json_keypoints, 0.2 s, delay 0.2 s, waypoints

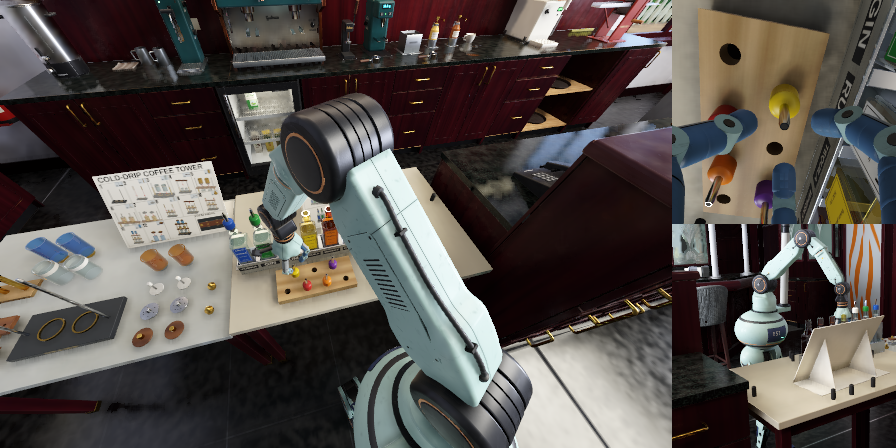R 455 156 873, 0 0 -100, 86 -50 0, 43, tips 0 -29 146, 26 15 147, -26 15 147. Base. Camera 40 179 1552, 58 -26 -77, -41 -91 0
{"arm": {"points": [455.4, 156.6, 992.6, 427.4, 172.3, 872.7, 482.2, 140.4, 872.5], "thumb": [0.0, -29.4, 146.1], "index": [26.0, 15.1, 146.5], "middle": [-25.7, 15.0, 146.5]}, "base": [0.0, 0.0, 0.000]}

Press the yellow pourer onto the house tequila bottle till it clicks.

{"arm": {"points": [456.5, 157.1, 957.1, 431.5, 171.2, 837.1, 480.9, 142.6, 837.0], "thumb": [0.0, -24.4, 146.1], "index": [21.0, 12.1, 146.5], "middle": [-20.7, 12.0, 146.5]}, "base": [-0.5, 0.8, -0.001]}
